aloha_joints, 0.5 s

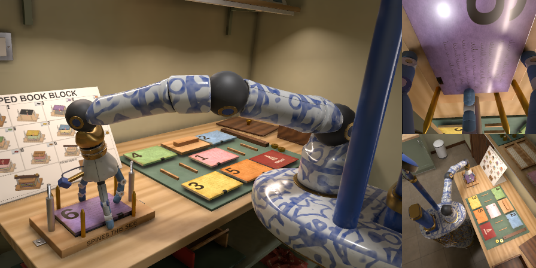R joints -71 71 -46 52 33 81 71, 433 430 47, -1 -27 -96, 83 -54 14, 110, tips 0 -87 145, 75 43 144, -13 8 147. Torso joints 524. Base. Camera -265 873 508, 64 -71 -31, -72 -69 8
[-1.243, 1.242, -0.809, 0.914, 0.583, 1.416, 1.242, 0.78, 0.000, -0.087, 0.145, 0.075, 0.043, 0.144, -0.013, 0.008, 0.147, 0.524, 0.000, 0.000, 0.000]

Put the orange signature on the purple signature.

[-1.250, 1.095, -0.850, 0.893, 0.526, 1.562, 1.228, 0.80, 0.000, -0.091, 0.142, 0.075, 0.044, 0.144, -0.013, 0.008, 0.147, 0.524, 0.000, 0.000, 0.000]
